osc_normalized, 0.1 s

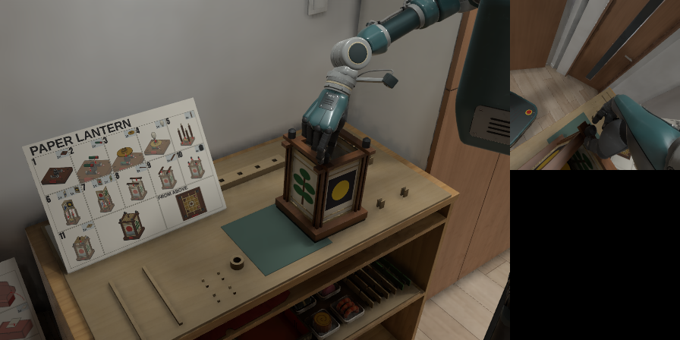R 368 -121 252, 1 5 -100, 6 100 5, 15, tips 15 26 125, 15 68 125, 7 43 70, -10 41 61, -21 40 57. Base. Camera 50 780 881, 39 -71 -58, -88 -48 0

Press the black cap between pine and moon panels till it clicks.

[-0.005, -0.003, 0.037, -0.014, 0.013, 0.000, 0.70, 0.000, 0.000, 0.000, 0.000, 0.000, 0.000, 0.000, 0.000, 0.000, 0.000, 0.000, 0.000, 0.002, -0.005, 0.011, 0.000, 0.000, 0.000]
